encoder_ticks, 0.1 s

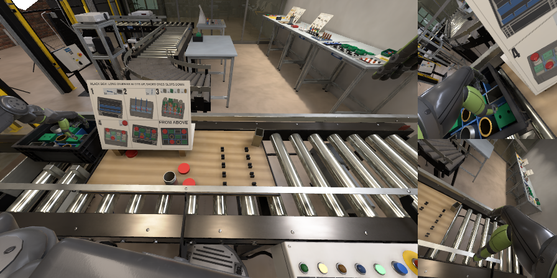R joints 139 64 -92 107 -82 97 -136, 404 -293 435, 0 0 -100, 100 0 0, 96, tips 15 -12 123, 21 106 124, 4 106 125, -13 107 122, -28 104 102. L joints 63 83 -65 56 107 -53 -29, 453 675 112, 1 -2 -100, -100 -8 0, 38, tips 15 -10 124, 15 -83 125, 6 -44 74, -10 -40 65, -21 -39 59. Torso joints 461. Base. Head 10 47. Camera 101 16 557, 67 12 -73, 17 -98 0
3635,2776,1001,3268,1115,3153,497,96,15,-12,123,21,106,124,4,106,125,-13,107,122,-28,104,102,2760,2993,1308,2688,3264,1445,1719,38,15,-10,124,15,-83,125,6,-44,74,-10,-40,65,-21,-39,59,461,0,0,2048,2162,2582

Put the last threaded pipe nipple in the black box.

3635,2776,1001,3268,1115,3154,497,96,15,-12,123,21,106,124,4,106,125,-13,107,122,-28,104,102,2747,3071,1315,2793,3324,1415,1700,40,16,-9,124,15,-84,125,6,-43,74,-10,-40,65,-21,-39,59,461,0,0,2048,2162,2582
